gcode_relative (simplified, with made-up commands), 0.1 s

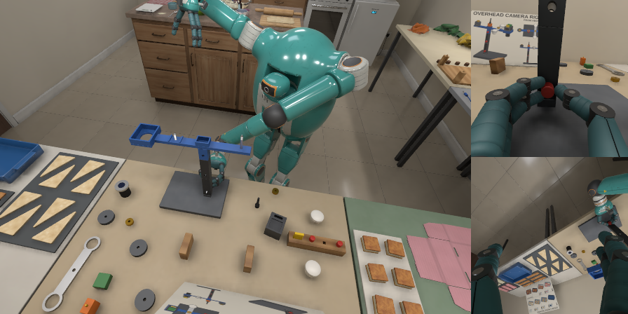R 329 -334 454, 27 -2 -96, 9 100 0, 126, tips 0 -75 146, 12 74 147, -12 74 147. L 563 5 57, 87 49 2, 49 -87 0, 13, tips 0 15 145, 12 -14 146, -12 -15 146. Base. Camera 945 427 805, -54 -42 -73, -65 76 4

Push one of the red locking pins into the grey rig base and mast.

T2 G91 G1 X0.0 Y0.0 Z0.0 A0.0 B0.0 C0.0 S17.5
